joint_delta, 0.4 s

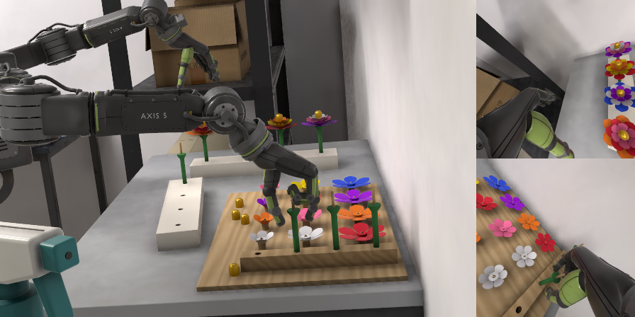R joints 85 106 -91 77 96 -48 -7, 318 -721 99, -1 -1 -100, 91 -40 0, 20, tips 15 22 124, 15 71 125, 7 43 74, -10 40 66, -21 39 60. L joints 98 12 -81 64 -116 80 -128, 646 36 236, 0 0 -100, -100 0 0, 96, tips 15 12 123, 21 -106 124, 4 -106 125, -13 -107 122, -28 -104 102. Torso joints 379. Base. Camera -398 -1589 482, 56 79 -24, 80 -59 -10

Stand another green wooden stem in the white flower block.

R499501499503499502503492t500506500i500494500m500500500r500499499l500500500
